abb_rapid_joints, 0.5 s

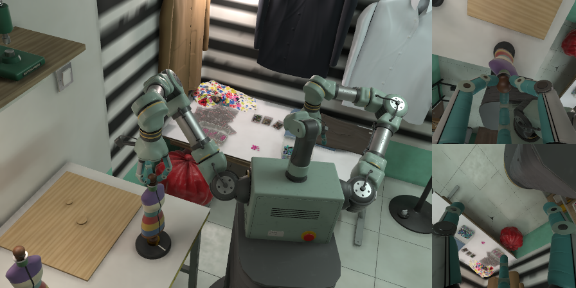R joints 116 29 -86 115 -101 117 138, 381 -94 169, 0 0 -100, 0 100 0, 142, tips 0 -82 147, 71 41 147, -71 41 147. L joints 139 34 15 113 -97 -130 72, -47 439 313, 0 -1 -100, 89 45 -1, 23, tips 0 19 146, 17 -10 146, -18 -9 146. Torso joints 173. Base. Camera -988 294 1191, 79 -3 -62, 3 -100 8
T_ROB_R: MoveAbsJ [116.4,29.3,-86.2,114.5,-101.3,117.0,138.0], vmax, fine, tool0;
T_ROB_R: g_MoveTo 142.1;
T_ROB_R: Set_thumb [0.0,-81.8,146.7];
T_ROB_R: Set_index [70.7,40.8,146.7];
T_ROB_R: Set_middle [-70.7,40.8,146.7];
T_ROB_L: MoveAbsJ [138.9,34.3,14.9,113.4,-96.5,-130.5,72.2], vmax, fine, tool0;
T_ROB_L: g_MoveTo 23.4;
T_ROB_L: Set_thumb [0.0,19.4,146.2];
T_ROB_L: Set_index [16.7,-9.7,145.7];
T_ROB_L: Set_middle [-18.2,-9.4,146.4];
Set_torso [172.7];
Set_base [0.0,0.0,0.0];

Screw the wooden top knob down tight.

T_ROB_R: MoveAbsJ [116.5,29.3,-86.2,114.5,-101.2,117.1,138.0], vmax, fine, tool0;
T_ROB_L: MoveAbsJ [140.3,30.4,17.7,113.3,-100.9,-125.5,4.6], vmax, fine, tool0;
T_ROB_L: g_MoveTo 8.3;
T_ROB_L: Set_thumb [0.0,11.3,143.2];
T_ROB_L: Set_index [9.7,-5.0,142.8];
T_ROB_L: Set_middle [-6.8,-5.5,141.6];
